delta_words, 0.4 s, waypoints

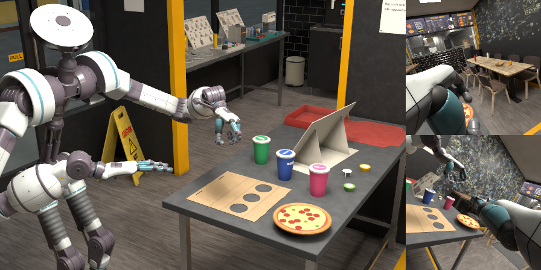R -240 850 1612, 47 87 18, 87 -48 6, 35, tips 72 128 92, 38 177 120, 6 190 126. L 81 766 1803, -6 87 -49, -66 34 67, 20, tips 24 -30 133, 26 -86 135, 9 -55 93. Base. Camera 1878, -1 37 93, 100 2 0

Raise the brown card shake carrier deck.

R right 54 down 62 away 70 tipnear 10 ccw 10 tipleft 6 open 1t501500500i500500500m500499500 L right 14 down 69 away 18 tipaway 8 cw 10 tipright 6 close 1t500500500i500500500m501500500 B500500500
